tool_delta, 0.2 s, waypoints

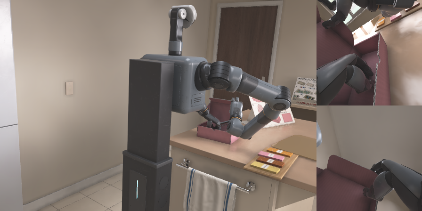R 474 348 1672, 25 11 96, 8 -99 9, 29, tips 16 26 123, 26 73 123, 6 70 125, -13 40 66. L 366 538 1683, 0 100 0, -100 0 4, 10, tips 17 -33 123, 25 -60 124, 6 -59 125, -13 -40 66. Base. Camera 557, 1 22 98, 100 -5 0

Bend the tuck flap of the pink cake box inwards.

R498499502500500500496t500500500i499495501m500498500r500500500 L502501513500501500499t504498500i500499500m500500500r500500500 B500500500
